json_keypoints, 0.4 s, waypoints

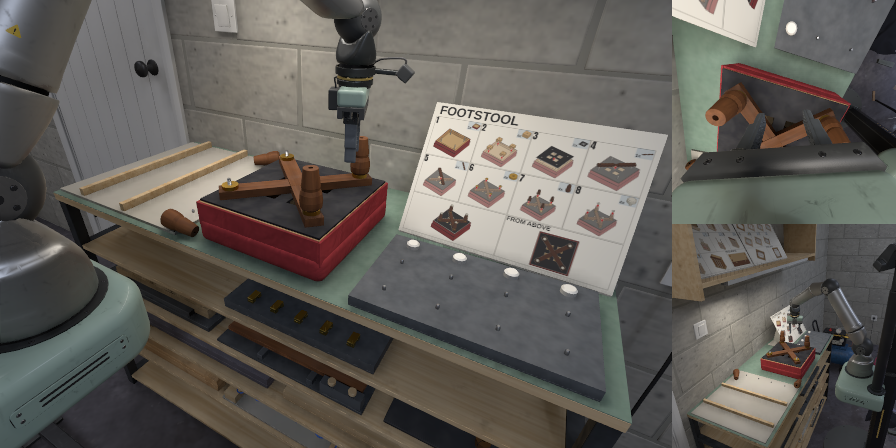R 536 -189 210, 0 0 -100, -93 -37 0, 54. Base. Camera -92 -505 457, 75 42 -51, 49 -87 2
{"arm": {"points": [535.6, -188.9, 330.2, 569.9, -175.2, 210.2, 501.5, -202.3, 210.1]}, "base": [0.0, 0.0, 0.000]}

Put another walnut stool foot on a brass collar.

{"arm": {"points": [528.7, -191.0, 289.6, 560.6, -172.6, 169.6, 496.5, -208.6, 169.6]}, "base": [0.0, 0.3, 0.000]}
